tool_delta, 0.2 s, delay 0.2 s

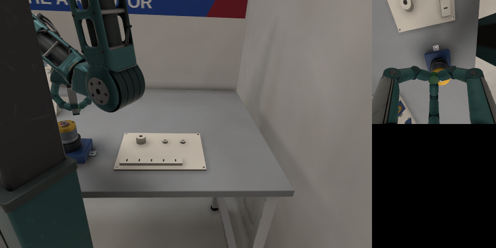R -301 339 653, 1 100 1, -62 1 -79, 16, tips 0 -17 135, 14 8 135, -14 8 136. Base. Camera 485, 2 49 87, 100 -4 0

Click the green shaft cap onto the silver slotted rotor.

R481533521498499482485t500506496i489494492m511494492 B500500500
